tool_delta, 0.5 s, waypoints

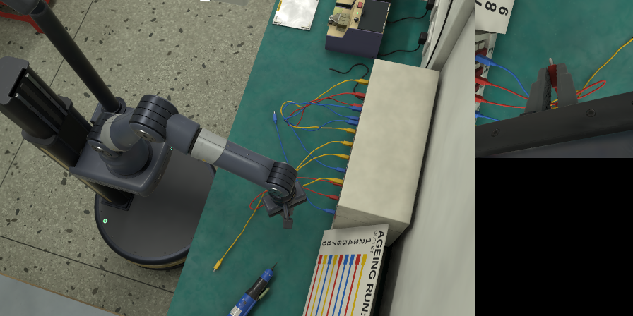R -12 1334 355, 4 99 -11, -92 -1 -40, 11. Base. Camera 2248, -11 92 37, 99 11 0

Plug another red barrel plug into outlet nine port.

R479457422515534445489 B500500500
